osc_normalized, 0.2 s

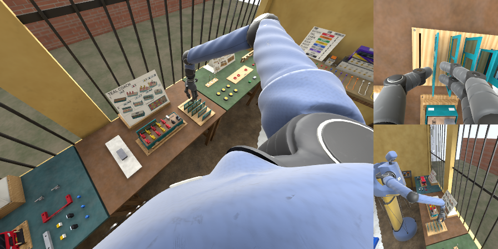R 820 -443 118, -5 -2 -100, -95 -30 6, 14, tips 0 -19 176, 15 18 178, -15 18 178. Base. Head -27 57. Camera 121 -41 920, 49 -25 -84, -46 -89 0

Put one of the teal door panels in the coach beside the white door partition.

[-0.003, 0.003, -0.064, 0.002, 0.002, -0.014, 0.93, 0.000, 0.027, 0.000, 0.000, -0.028, 0.000, 0.000, -0.028, 0.000, 0.000, 0.000, 0.000, 0.000, 0.000]
